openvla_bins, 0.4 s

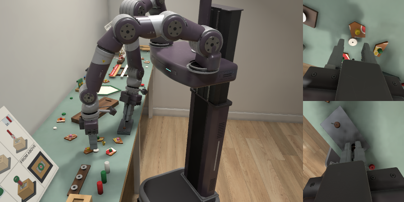R -118 80 1229, -20 96 18, -84 -26 47, 10. L -237 171 1043, -1 89 46, -19 -46 87, 41. Base. Camera 678, 1 -89 -46

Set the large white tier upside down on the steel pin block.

128 128 128 128 128 128 15 128 129 129 128 129 129 111 128 128 128
